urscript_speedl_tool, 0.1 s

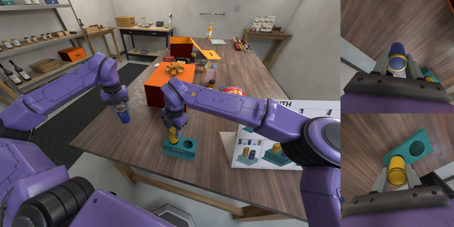R 15 411 295, 0 100 0, 76 0 -64, 43. L -225 371 382, 0 100 0, 94 0 33, 43. Base. Camera 523, 0 71 71, 100 0 0

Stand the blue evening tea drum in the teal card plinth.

speedl(in_tool([0.000, 0.001, 0.027, 0.00, 0.00, 0.00]), a=5) # right
rq_move(165) # right
speedl(in_tool([0.000, 0.000, 0.000, 0.00, 0.00, 0.00]), a=5) # left
rq_move(165) # left
set_base([0.000, 0.000, 0.00])
